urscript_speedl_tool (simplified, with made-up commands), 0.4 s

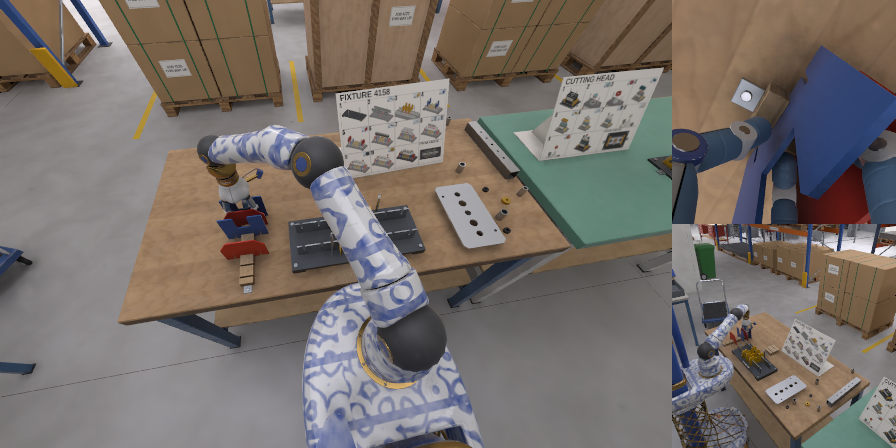R -304 664 491, 1 100 0, 17 0 -98, 21, tips 0 -19 146, 16 9 146, -16 9 146. Base. Camera 713, 0 83 55, 100 0 0

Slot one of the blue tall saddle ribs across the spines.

speedl(in_tool([0.000, 0.000, 0.000, 0.00, 0.00, 0.00]), a=5)
rq_move(243)
set_thumb([0.000, 0.013, 0.000])
set_index([-0.012, -0.006, 0.000])
set_middle([0.012, -0.009, 0.000])
set_base([0.000, 0.000, 0.000])
